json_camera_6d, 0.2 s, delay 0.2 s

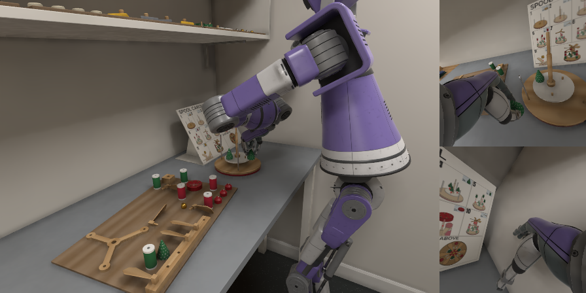R 197 -168 1455, -1 72 69, -13 -69 71, 96, tips 15 -12 123, 21 106 124, 4 106 125, -13 107 122. L 128 25 1066, 5 85 52, 100 -4 -3, 10, tips 15 -28 124, 15 -62 126, 7 -45 63, -10 -42 56. Base. Camera 501, -4 -94 -33
{"right": {"position": [0.197, -0.168, 1.455], "rotation": [-0.991, 0.083, -0.103, -0.132, -0.689, 0.713], "gripper": 0.096, "thumb": [0.015, -0.012, 0.123], "index": [0.021, 0.106, 0.124], "middle": [0.004, 0.106, 0.125], "ring": [-0.013, 0.107, 0.122]}, "left": {"position": [0.128, 0.025, 1.066], "rotation": [0.003, -0.519, 0.855, 0.999, -0.042, -0.029], "gripper": 0.010, "thumb": [0.015, -0.028, 0.124], "index": [0.015, -0.062, 0.126], "middle": [0.007, -0.045, 0.063], "ring": [-0.010, -0.042, 0.056]}, "base": [0.000, 0.000, 0.000]}

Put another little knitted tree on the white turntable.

{"right": {"position": [0.198, -0.168, 1.455], "rotation": [-0.991, 0.084, -0.103, -0.133, -0.688, 0.713], "gripper": 0.096, "thumb": [0.015, -0.012, 0.123], "index": [0.021, 0.106, 0.124], "middle": [0.004, 0.106, 0.125], "ring": [-0.013, 0.107, 0.122]}, "left": {"position": [0.143, 0.007, 1.153], "rotation": [0.014, -0.524, 0.851, 0.999, -0.037, -0.039], "gripper": 0.000, "thumb": [0.015, -0.038, 0.121], "index": [0.017, -0.053, 0.122], "middle": [0.007, -0.045, 0.063], "ring": [-0.010, -0.042, 0.056]}, "base": [0.000, 0.000, 0.000]}
